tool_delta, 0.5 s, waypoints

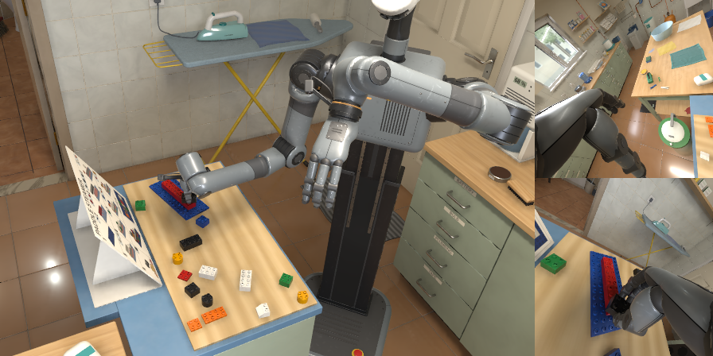R -202 1114 1309, 1 100 -2, -10 2 99, 25, tips 17 27 123, 26 69 124, 6 68 125, -14 43 57. L 141 653 826, 0 100 0, 35 0 94, 96, tips 17 13 122, 29 -106 123, 6 -107 125, -18 -107 121. Camera 1191, 3 62 79, 100 -5 0

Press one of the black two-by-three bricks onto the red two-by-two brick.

R558583498500502570485t504530488i499485496m500483493r500500500 L500500500500500500500
